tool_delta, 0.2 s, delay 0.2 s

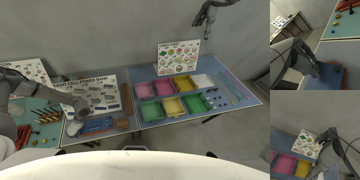R 301 231 500, 0 100 0, 1 0 100, 104, tips 9 -10 133, 25 112 135, 6 113 135, -11 113 131. L -398 750 158, -6 100 -4, 56 7 83, 0, tips 18 -41 122, 20 -61 124, 7 -49 68, -11 -47 61. Base. Camera 785, 0 82 57, 100 0 0

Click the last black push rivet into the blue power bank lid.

R502501499500500500500t500500500m500500500 L501500498500500500500t500501499i500498500m500500501r500500501 B500500500
